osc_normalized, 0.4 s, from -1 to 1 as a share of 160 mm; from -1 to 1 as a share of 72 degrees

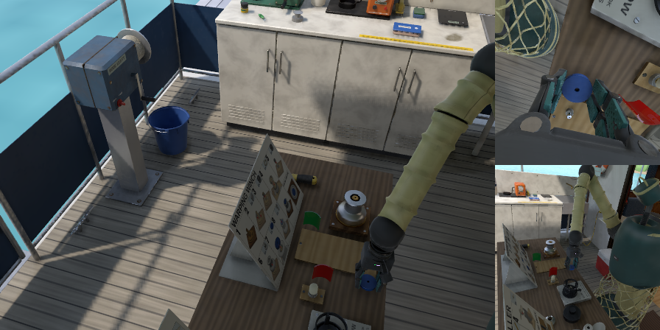R 527 -62 879, 0 1 -100, 99 12 1, 48. Camera 654 686 1960, 24 -70 -68, -95 -32 0

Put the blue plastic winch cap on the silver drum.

[0.182, -0.580, 0.315, 0.000, 0.000, 0.000, 0.31]
